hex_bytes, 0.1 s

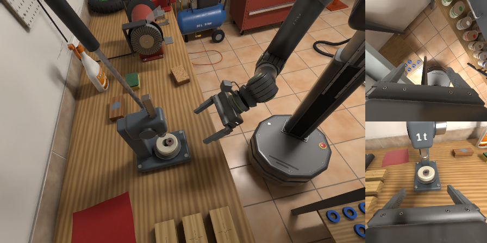R 9 509 309, -80 57 -17, -21 0 98, 110. L 496 538 -90, 0 100 0, -83 0 55, 110. Camera 640, -9 84 54, 99 11 0

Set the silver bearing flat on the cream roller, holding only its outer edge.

7FF7FC7FC800800800011800800800800800800000
